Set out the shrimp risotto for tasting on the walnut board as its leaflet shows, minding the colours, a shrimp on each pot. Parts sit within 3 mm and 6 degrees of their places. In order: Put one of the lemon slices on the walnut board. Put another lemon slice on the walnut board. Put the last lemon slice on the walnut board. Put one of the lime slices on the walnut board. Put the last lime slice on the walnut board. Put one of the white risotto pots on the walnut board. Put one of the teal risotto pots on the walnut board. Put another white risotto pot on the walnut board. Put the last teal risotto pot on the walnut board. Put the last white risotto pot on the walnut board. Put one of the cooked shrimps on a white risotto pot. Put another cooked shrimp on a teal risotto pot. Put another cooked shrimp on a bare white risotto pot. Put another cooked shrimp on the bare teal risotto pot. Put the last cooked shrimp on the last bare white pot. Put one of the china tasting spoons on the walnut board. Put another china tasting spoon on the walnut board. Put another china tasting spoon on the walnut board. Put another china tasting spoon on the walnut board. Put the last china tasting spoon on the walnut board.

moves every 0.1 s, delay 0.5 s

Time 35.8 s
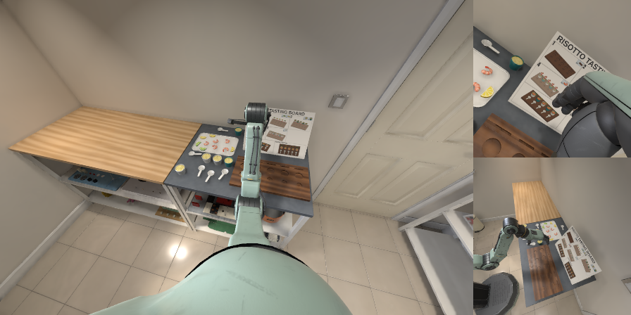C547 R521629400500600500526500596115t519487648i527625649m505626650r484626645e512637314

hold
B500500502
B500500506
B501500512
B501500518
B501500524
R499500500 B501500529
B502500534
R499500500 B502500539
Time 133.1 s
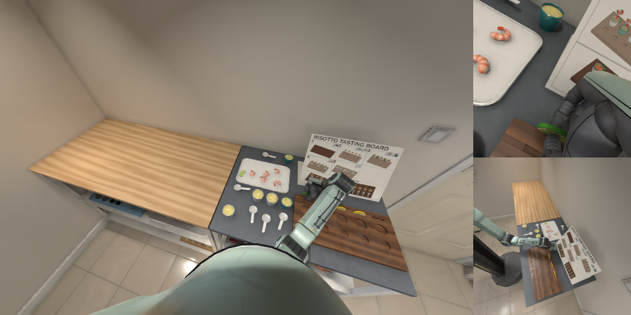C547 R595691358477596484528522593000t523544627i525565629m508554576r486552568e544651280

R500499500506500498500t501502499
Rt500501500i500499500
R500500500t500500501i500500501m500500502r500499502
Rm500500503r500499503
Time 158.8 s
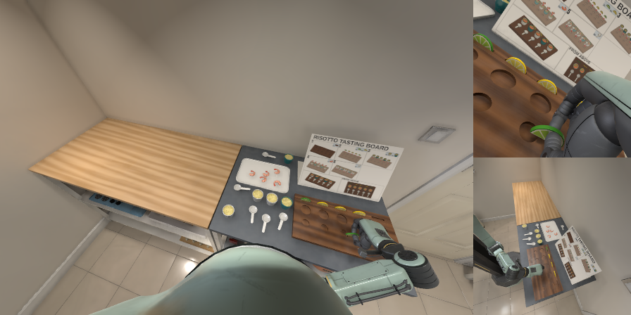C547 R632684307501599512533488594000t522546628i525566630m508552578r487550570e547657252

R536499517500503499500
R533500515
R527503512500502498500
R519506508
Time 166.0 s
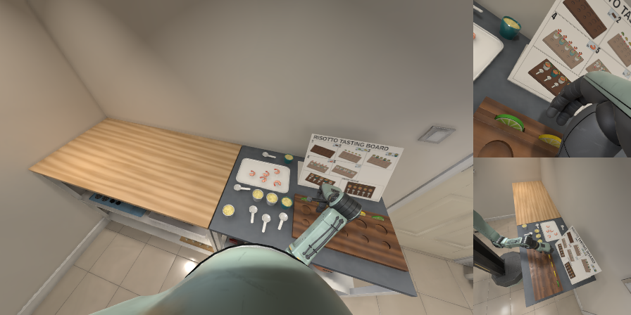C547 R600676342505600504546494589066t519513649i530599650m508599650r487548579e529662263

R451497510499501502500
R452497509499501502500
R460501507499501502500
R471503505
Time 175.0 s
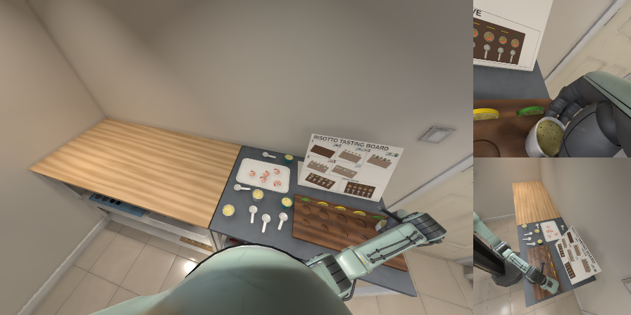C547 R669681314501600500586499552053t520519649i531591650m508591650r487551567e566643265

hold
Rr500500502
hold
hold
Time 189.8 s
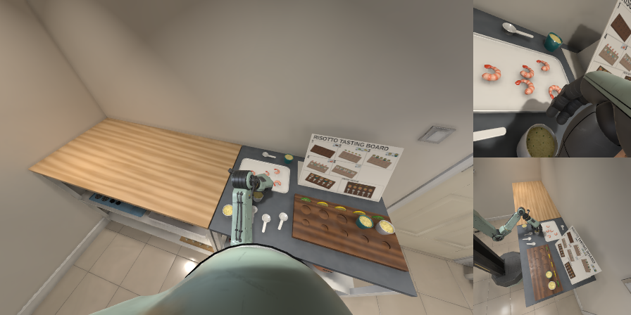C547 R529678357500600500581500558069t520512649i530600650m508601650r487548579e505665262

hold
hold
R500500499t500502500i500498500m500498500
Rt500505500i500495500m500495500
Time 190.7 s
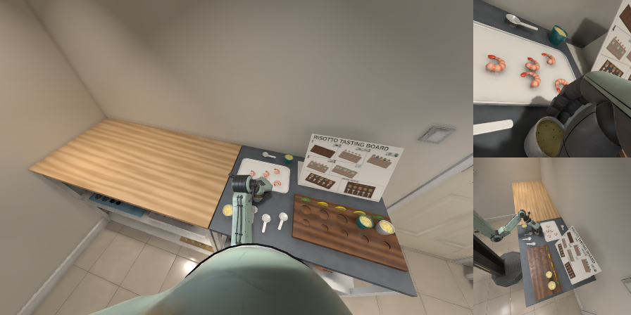C547 R529685357500600500581500558069t520512649i530600650m508600650r487548579e505666258

Rt500504500i500499500m500495500
Rt500499500i500501500m500495500
Rt500503500i500499500m500499500
Rt500507499i500496500m500498499r500500498
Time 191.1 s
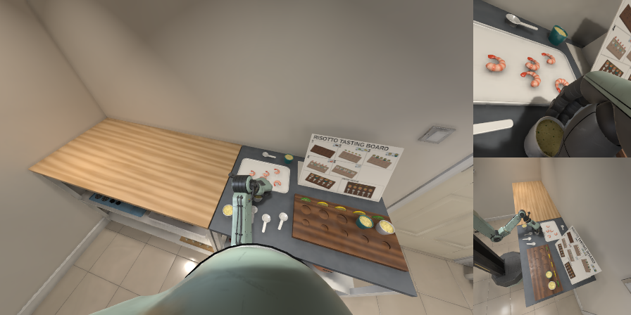C547 R529685357500600500581500558057t520518649i530594650m508594650r487548579e505666258

Rt500512498i500494499m500497498r500500496
R500499500
R502493500t501511499i499494499m500494499r500500496
R507486498r500500497
R521487493500500501500r500500497
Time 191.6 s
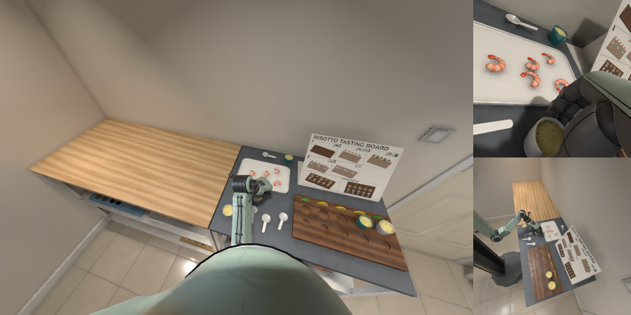C547 R529685357500600500581500558052t520519649i531591650m508590650r487548579e505666258

R535490489499501502500r500501497
R545492487
R549494486499501501500r500501497
R550495485499501501500
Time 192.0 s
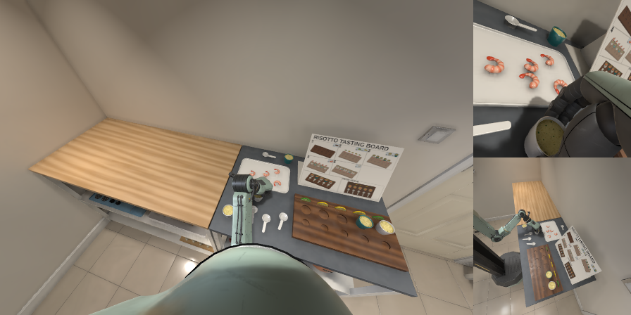C547 R530683357500600500581500558050t520521649i531590650m508590650r487548574e505666259

R549495485499502501500t500511498r500501497
R549495485
R550495485499501500500
R550494485499501501500r500502499
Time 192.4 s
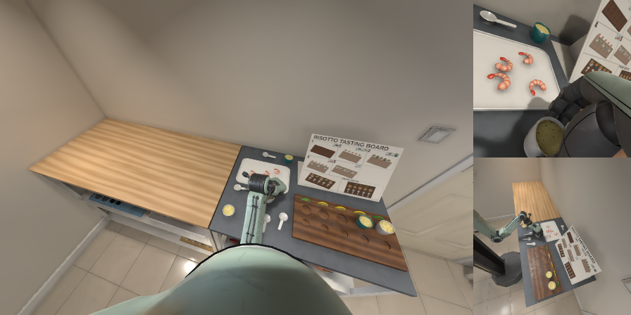C547 R546679352498600499582503557049t520521649i531590650m508589650r487549571e508665260

R549495485499502501500
R549495485
R549495485499501500500
R549495484498501501500
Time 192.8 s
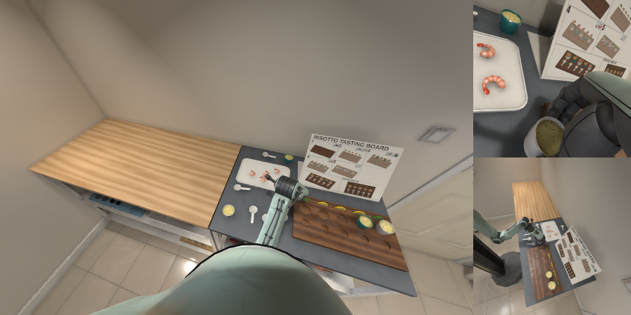C547 R568677345495600498583505556049t520521649i530590650m508589650r487550568e514665261

R550494485
R550494485499502500500
R549495485499502501500
R548496485
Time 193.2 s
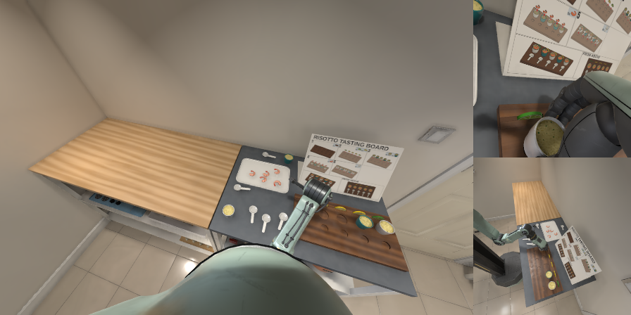C547 R590675338493600496584508554049t520521649i530590650m508589650r487552567e523663265

R544499486500501500500
R530508491500501500500
R515515496
R504510499
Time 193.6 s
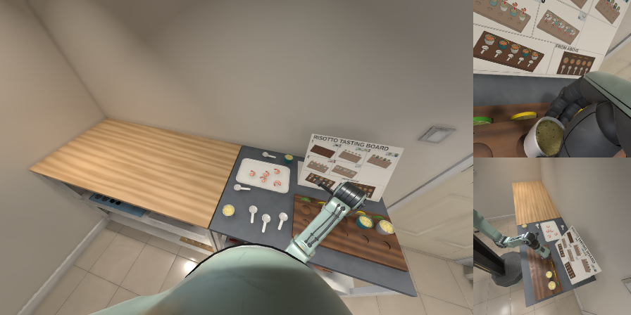C547 R612673331491599494584511553049t520521649i530590650m508589650r487552567e536658269

R499503500
hold
hold
R500503501499500499500
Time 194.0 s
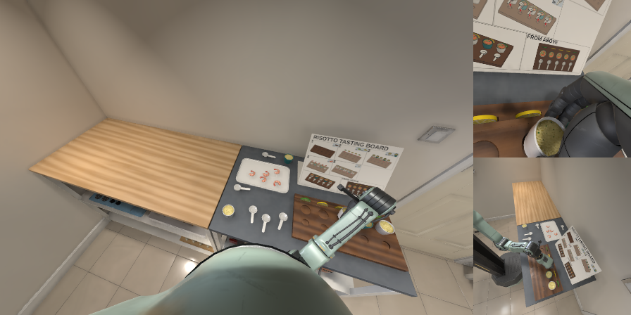C547 R629675326488599494585513552049t520521649i530590650m508589650r487552567e547653270

R499507501499500498500
R499507500
R500505500
R501503500
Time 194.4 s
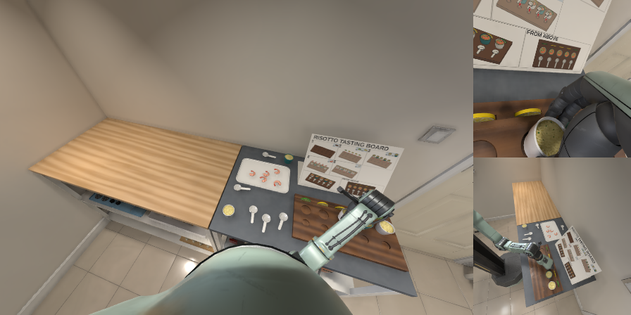C547 R629676326489599494585512552049t520521649i530590650m508589650r487552567e547654269

R502502501
R501501501501500497500
R499500500503500495500
R497501498504500493500
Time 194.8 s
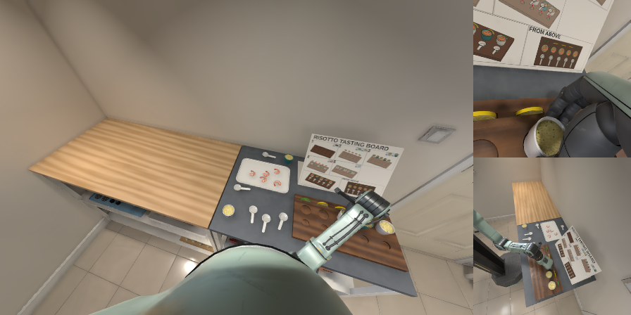C547 R629679326491599493585511552049t520521649i530590650m508589650r487552567e545654268

R496501497504500493500
R497501498503500495500
R498502499
R499502500
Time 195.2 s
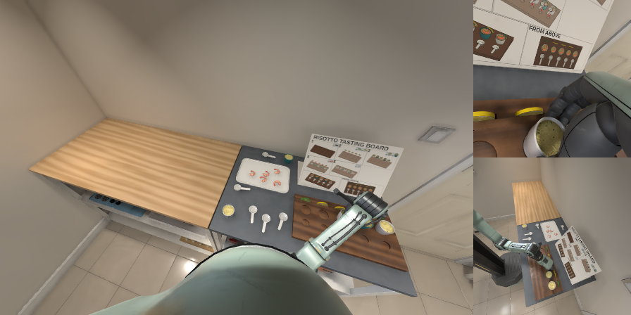C547 R630680326494600494585508552049t520521649i530590650m508589650r487552567e544655268

hold
R500500500
hold
hold
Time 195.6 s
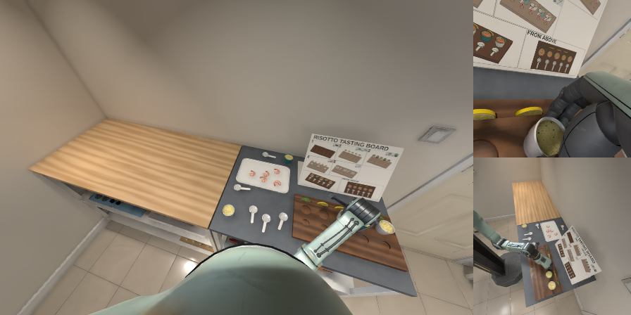C547 R629681326502600499585499552049t520521648i530590650m508589650r487552567e538658264

R500500500t500505500i500497500m500497499
Rt500499500i500499500m500499500
Ri500501500m500501500
hold
Rt500500499i500501500m500501500
Rt500499500i500501500m500501500
Rt500495500i500505500m500506500r500500501
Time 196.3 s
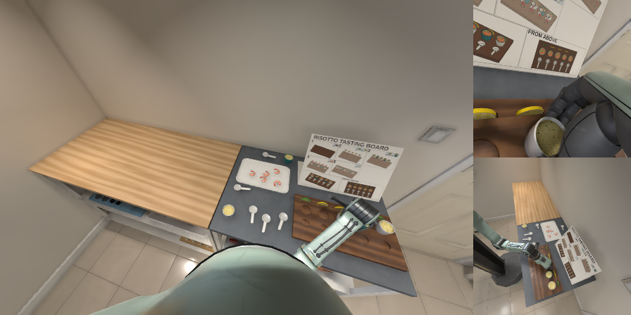C547 R629681326502600499585499552050t520520649i531590650m508589650r487552567e538659264

Rt500494501i500507500m500508500r500498505
Rt500497500i500505500m500506500r500496508
Rr500497508
Rr500499507
Rr500500505
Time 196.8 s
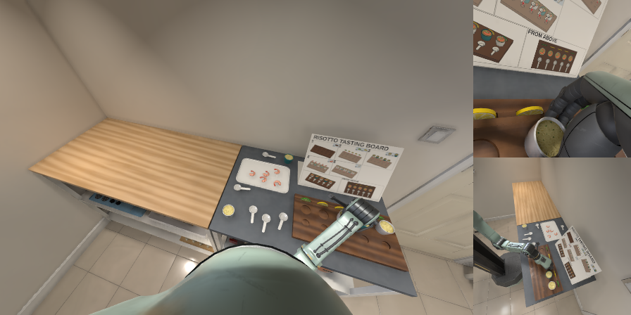C547 R629681326502600499585499552054t520518648i531592650m508591650r487552567e538659264

hold
hold
R500485500t500497500i500503500m500503499
R497470501
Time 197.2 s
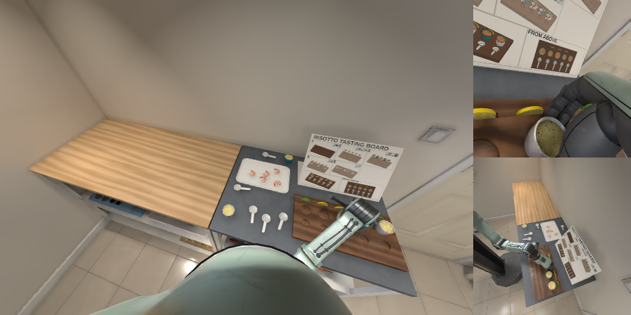C547 R629681326502600499585499552064t520514648i531597650m508598650r487548575e538659264

R483468506m500502500
R467474512
R455485516500499500500
R450494518501499500500
